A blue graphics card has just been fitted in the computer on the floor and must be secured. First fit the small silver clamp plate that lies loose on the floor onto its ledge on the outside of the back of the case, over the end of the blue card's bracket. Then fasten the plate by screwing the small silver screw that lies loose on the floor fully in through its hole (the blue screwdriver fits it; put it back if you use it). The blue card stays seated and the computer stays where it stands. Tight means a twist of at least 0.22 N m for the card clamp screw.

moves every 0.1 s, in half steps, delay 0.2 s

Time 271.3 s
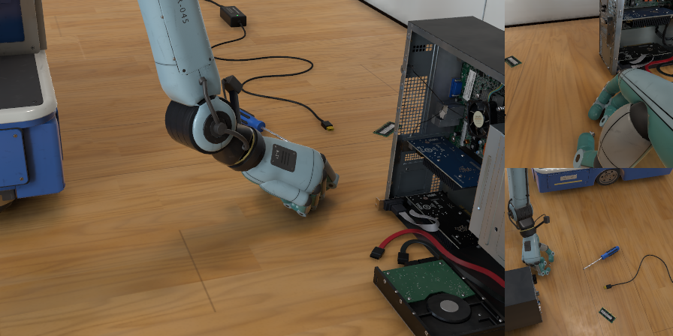C529 R522645497510581557598500483012t521535628i521577629m507552588r489548579l474546571e450498469

R496488500461500506500
R494494501458500507500
R496496500457500509500
R493498500457498509500
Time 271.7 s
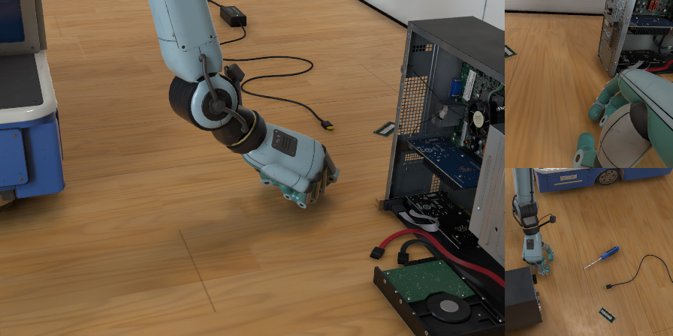C529 R522643496508591541598500482012t521535628i521577629m507552588r489548579l474546571e450491475

R494498501457498509500
R493500503457498509500
R495500504460500508500
R493502503463500507500
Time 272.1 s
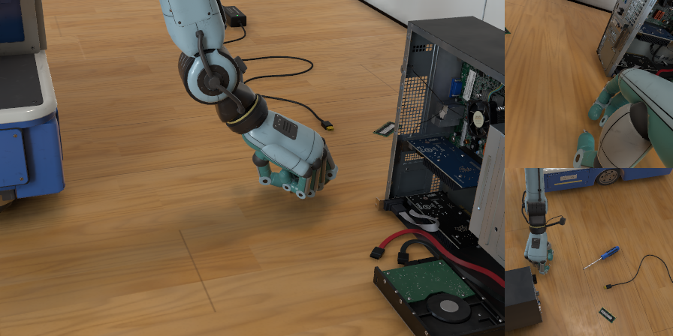C529 R521643495504598520598499483012t521535628i521577629m507552588r489548579l474546571e448487482

R494502501467500508500
R496500500
hold
hold
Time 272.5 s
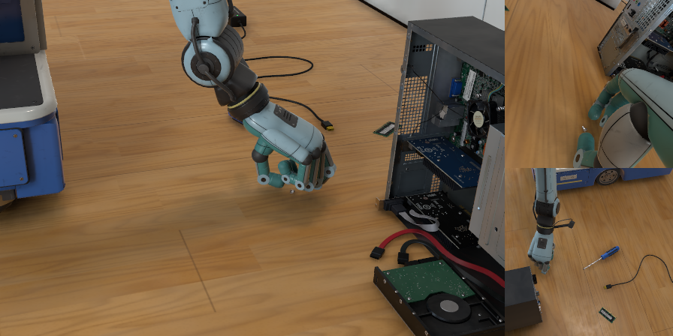C529 R520643494500600503598500483012t521535628i521577629m507552588r489548579l474546571e451484489

hold
R500500500
hold
R500500500500502500500
